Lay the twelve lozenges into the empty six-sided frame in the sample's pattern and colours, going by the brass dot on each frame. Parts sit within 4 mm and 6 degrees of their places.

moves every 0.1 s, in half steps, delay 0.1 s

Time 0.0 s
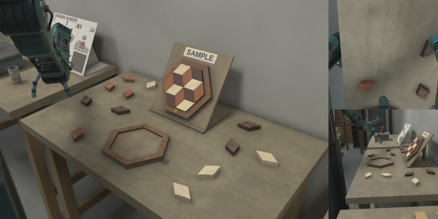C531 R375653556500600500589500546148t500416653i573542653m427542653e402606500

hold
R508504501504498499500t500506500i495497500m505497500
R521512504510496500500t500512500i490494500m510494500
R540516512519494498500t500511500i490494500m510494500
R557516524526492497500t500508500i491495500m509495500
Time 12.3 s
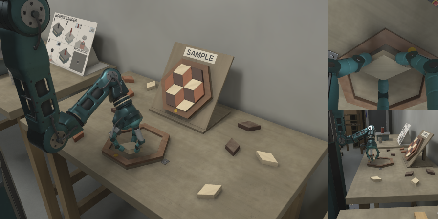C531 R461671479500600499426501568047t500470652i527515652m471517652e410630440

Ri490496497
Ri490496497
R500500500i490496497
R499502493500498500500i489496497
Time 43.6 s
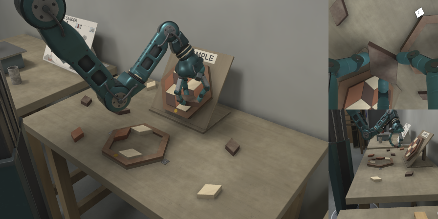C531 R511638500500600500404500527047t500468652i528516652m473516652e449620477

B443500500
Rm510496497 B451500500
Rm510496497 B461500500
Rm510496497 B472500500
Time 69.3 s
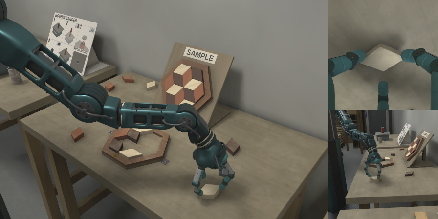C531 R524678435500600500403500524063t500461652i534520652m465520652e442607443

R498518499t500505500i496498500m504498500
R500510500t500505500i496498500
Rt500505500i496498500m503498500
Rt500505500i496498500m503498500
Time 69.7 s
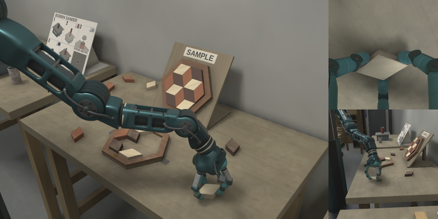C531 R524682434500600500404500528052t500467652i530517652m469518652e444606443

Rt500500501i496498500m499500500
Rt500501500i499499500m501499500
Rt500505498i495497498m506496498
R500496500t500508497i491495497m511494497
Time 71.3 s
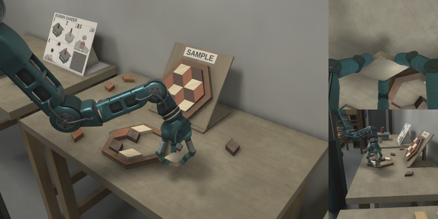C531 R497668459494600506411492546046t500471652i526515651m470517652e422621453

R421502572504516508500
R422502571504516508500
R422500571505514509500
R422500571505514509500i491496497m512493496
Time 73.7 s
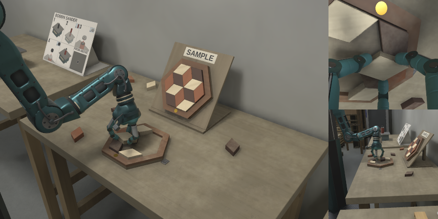C531 R454675498482597515434477572046t500471652i526515652m470517652e402627461

Ri490498497m513494496
Ri490498497m512494496
Ri490498497m512494496
Rt500505499i493498498m509495497
Rt500502499i498499499m503498499
Rt500499500i501500500m499500500
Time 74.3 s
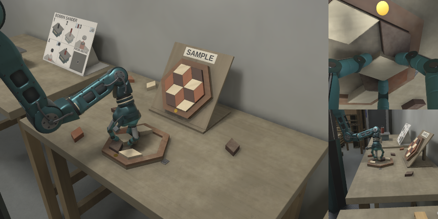C531 R454676498483597516434477572046t500471652i526515652m470517652e401627461

Rt500499500i501501500
Rt500498500i501501500m499501500
Rt500497500i502501500m498501500
Rt500496500i504502500m496502500
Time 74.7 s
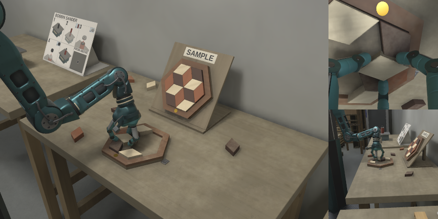C531 R454676498483597516434477572051t500468652i528516652m468518652e401627461

Ri503502500m496502500
Rm496502500
hold
Rm500500501
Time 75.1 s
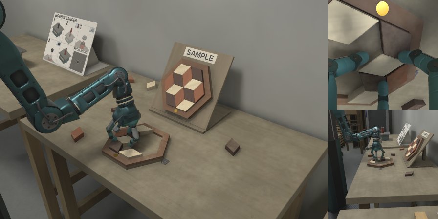C531 R454676498482597516434477572059t500465652i531518652m464521652e401627461

R496500505t500498500m502499500
R489500509i501500500
R488500511t500498500m502499500
R491500508
hold
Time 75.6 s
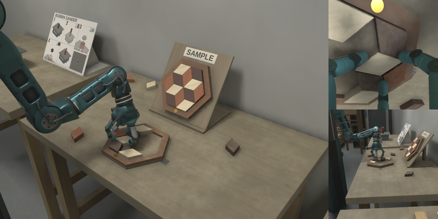C531 R452676499483597516434477572059t500463652i532518652m466520652e401627462

R499498502
R501490498m501499500
R503482497
R503478497
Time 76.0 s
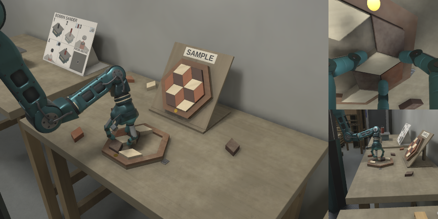C531 R452675500482597515434477572059t500462652i532518652m467519652e401627462

R501478498
R500486500
Ri501500500
hold
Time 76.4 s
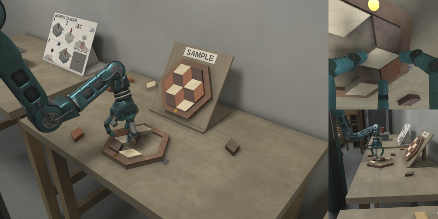C531 R452671500483597516434477572058t500462652i532518652m467519652e401627462

hold
R495500503501494498500t500496500i504502500m497502500
R486500507501486496500
R477500509502476494500
R470500511502470494500
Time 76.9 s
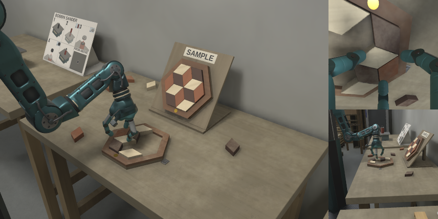C531 R451671500483597515431477568064t500459652i535520652m465520652e400627462

R466500513502466491500
R463500513502464491500
R463500513502464491500
R464500514504464493500
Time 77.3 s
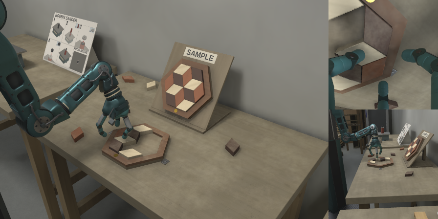C531 R444671503485598512415481549066t500459652i536521652m464521652e394629458

R464502514504462493500
R464502514501462493500
R463500513501464493500
R464500514501464493500
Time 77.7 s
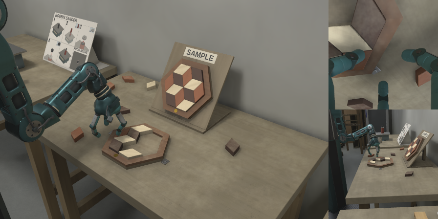C531 R436672506488599510404486523066t500459652i536521652m464521652e388630453

R463500513501462493500
R464500514502462494500
R463500513502464494500
R464500514500464494500
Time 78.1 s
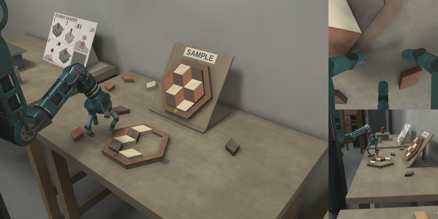C531 R428672509491599508400492495066t500459652i536521652m464521652e384630448

R464502514500462494500
R464500514501462496500
R463500513500464494500
R463500513500464494500
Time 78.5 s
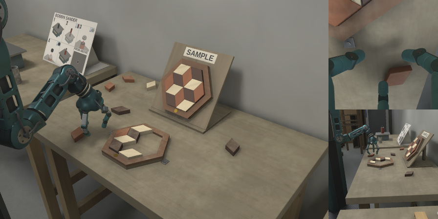C531 R421672512494600505405496468066t500459652i536521652m464521652e383630444

R464500514498462496500
R464502514498462496500
R464506514498462496500
R464510514498464496500
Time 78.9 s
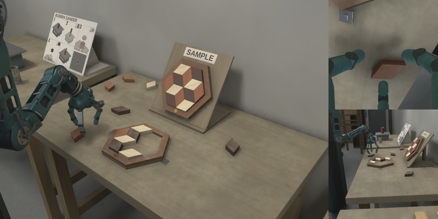C531 R413672515497600502418499443066t500459652i536521652m464521652e382630442

R466512513500466497500
R470514511498470499500
R477512509498476499500
R484510507498484499500
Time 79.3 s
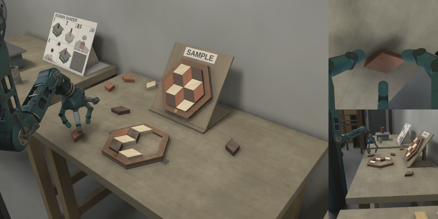C531 R406674518499600500435500424066t500459652i536521652m464521652e383630441

R492506504500492500500
hold
hold
R499512492t500502500i498499500m502499500
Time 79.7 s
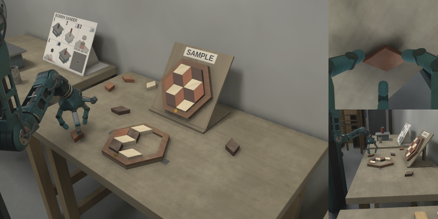C531 R403676519500600500441500419066t500459652i536521652m464521652e383630440

R498526487t500505500i496498500m504498500
R499528489
R498522496t500505500i496498500m504498500
Rt500505500i496498500m504498500
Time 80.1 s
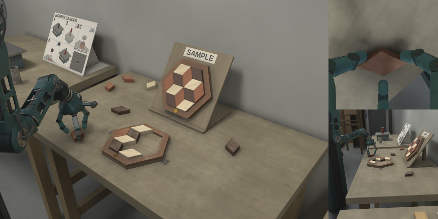C531 R403680517500600500441500419059t500463652i533519652m467519652e382630438

R500504500t500505500m504498500
Rt500505500i496498500m504498500
Rt500502500m499500500
Ri499500500m501499500
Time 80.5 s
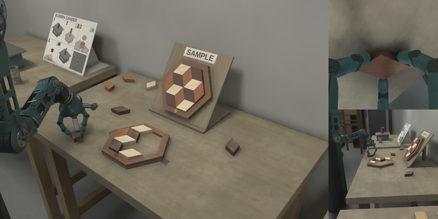C531 R403681517500600500441500419050t500468652i530517652m471517652e382630438

Rt500504499i496498499m506497499
R500498500t500507497i492495497m511494496
R500478500t500509497i490494497m512493496
R503458500500502500500
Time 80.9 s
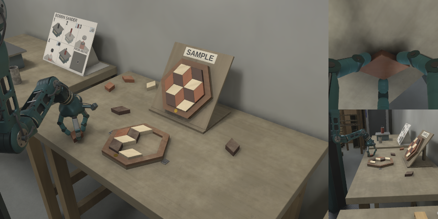C531 R403681517500600500441500419048t500469652i528516652m471517652e382630438

R514452493499506502500
R530454486497510503500t500507498
R549462476498516506500
R567472467496522507500
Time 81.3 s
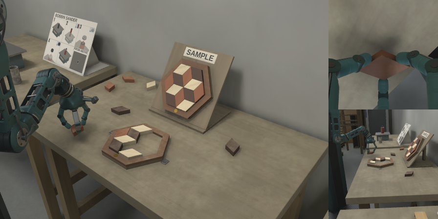C531 R406672515499600500438499422047t500470652i528516652m471517652e382630439

R584486459495528509500
R594496454492532509500
R598500452492534509500
R598500452492534509500
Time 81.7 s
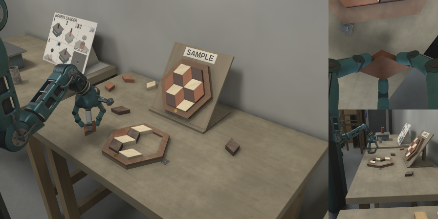C531 R423668507491600498424492436047t500470652i528516652m471517652e381630444

R598502452491534508500
R597504453491532508500
R590504455489530507500
R579504462491526505500
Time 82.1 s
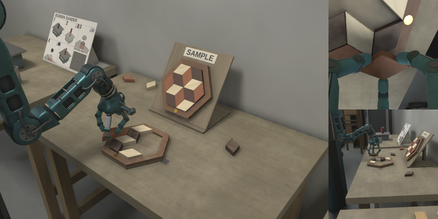C531 R443669496483598495411483457047t500470652i528516652m471517652e389630452

R561502471492520504500i490496497
R544502479495514503500i490496497
R523500488496508502500i490496497
Ri490496497
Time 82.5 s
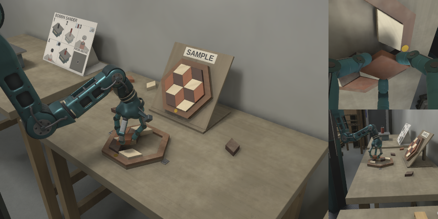C531 R457669489478597493407477473047t500470652i528516652m471517652e399628456

Ri490496497
R499500502i490496497
Ri490496497
R503502503498504499500i490496497
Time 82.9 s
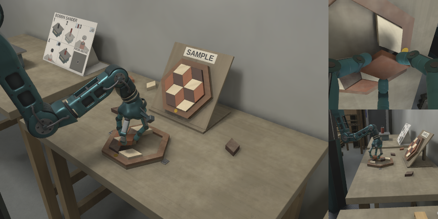C531 R458669489477597492406476474047t500470652i528516652m471517652e400628457

R505502507498508499500i490496497
R503504505i490496497
R502508501500504500500i490496497
R500518500i490497497
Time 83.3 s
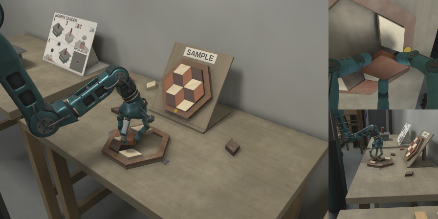C531 R459670490478597492405477478047t500470652i528516652m471517652e400628457

R500528500i490497497m512493496
R498530499i490497497
R500522500i490497497
R500512500i490497497
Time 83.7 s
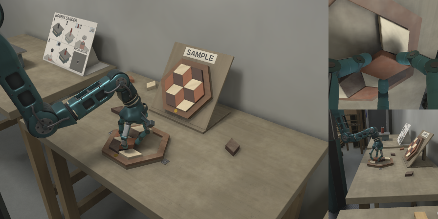C531 R459675490477597493405476479047t500470652i528516652m471517652e399628457

Ri490497497
Ri490497497m511493496
Ri490497497
Rt500505499i492498498m508495498
Rt500502499i497499499m503498499
Rt500499500i501500500m499500500
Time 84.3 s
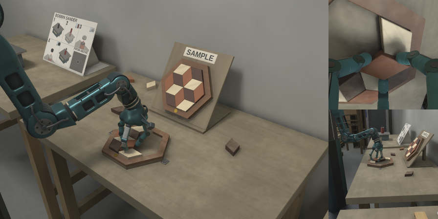C531 R459676490478597493405477479047t500470652i528516652m471517652e399628457

Rt500499500i501501500m499501500
Rt500498500i502501500m499501500
Rt500498500i502501500m498501500
Rt500496500i503502500m497502500
Rt500498500i502501500m496502501
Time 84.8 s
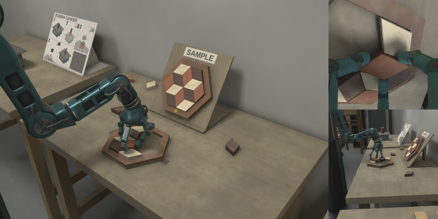C531 R459676490478597493405477479052t500467652i530518652m470517652e399628457

Ri501500500m496502501
hold
hold
R494500498m497502500
R487500497
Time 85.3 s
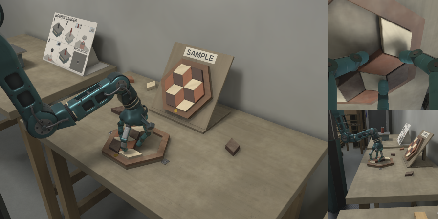C531 R458676490478597493405477479057t500465652i532519652m467519652e399628457

R487500497
R490500497t500499500m501499500
R494500498m503498500
R497498500t500499500
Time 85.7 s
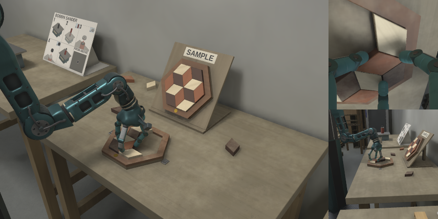C531 R456676489478597493405477479059t500464652i532519652m465520652e397629455

R502490501
R503482500
R503478500
R500480500t500499500
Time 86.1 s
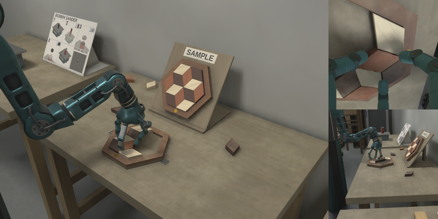C531 R456674489478597493405477479058t500463652i532519652m467519652e397629456

R500486500i501500500
hold
hold
hold
R496500520501498498500t500496500i504502500m496502500
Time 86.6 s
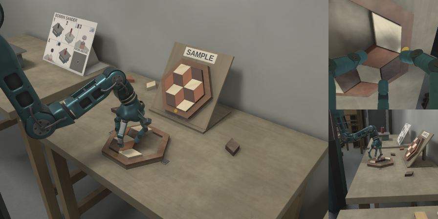C531 R456671489478597493405477479059t500462652i533519652m468519652e398629456

R492500543501498496500
R486500567502498494500
R482500584504496493500
R481500597504496493500
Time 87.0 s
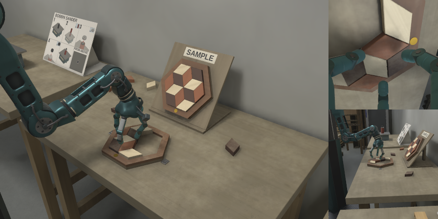C531 R455671497480598493405479477066t500459652i536521652m464521652e398628458

R479502603505496491500
R476502606505496491500
R476500606505496491500
R478500607505496491500
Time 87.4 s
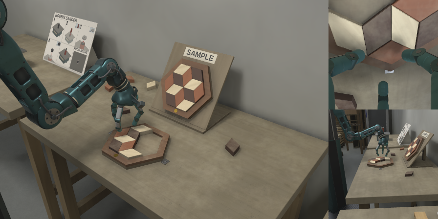C531 R450672519487599495405486474067t500459652i536521652m464521652e400626467

R478502607505496491500
R476506606505494491500
R479510603505494491500
R480512595504496493500
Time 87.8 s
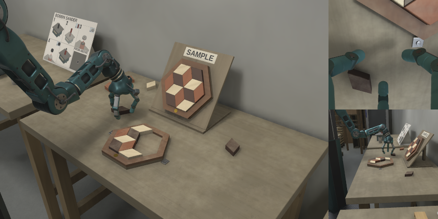C531 R446672542494600498405493470067t500459652i536521652m464521652e402622480

R480512585504498493500
R486510567504498493500
R490508546
R496504523501498498500
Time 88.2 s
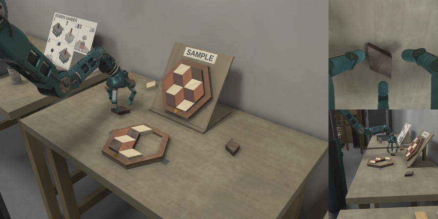C531 R442675560499600499405499468067t500459652i536521652m464521652e402614494

hold
R500500500
hold
R498502499t500502500i498499500m502499500
